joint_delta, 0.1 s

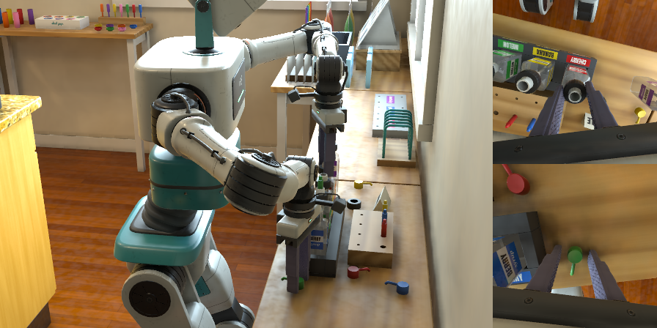R joints 88 57 -114 135 -110 73 -78, 295 -211 17, 0 0 -100, -34 -94 0, 46. L joints 97 37 -93 123 95 -88 103, 347 113 147, 0 0 -100, -29 96 0, 37. Torso joints 361. Base. Camera 350 -1473 815, -12 92 -38, 99 12 -2

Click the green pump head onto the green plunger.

R500500500500499500501473 L498500502501499498205491 B500500500
